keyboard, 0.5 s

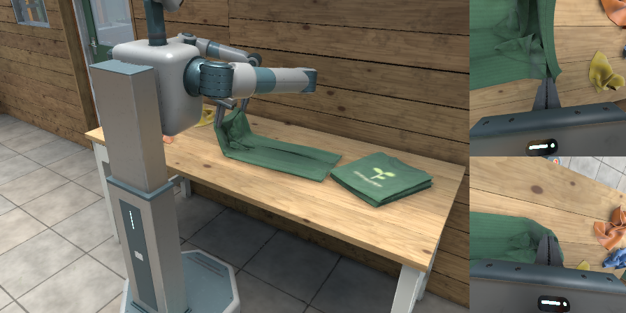R -99 691 1625, -21 97 13, -82 -25 52, 2. L 25 692 1827, -21 97 13, -82 -25 52, 2. Base. Camera 1648, -1 47 88, 100 3 0

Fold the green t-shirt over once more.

R> d46 r33 s28 i2 j4 x1 L> d45 r33 s29 i3 j4 x2
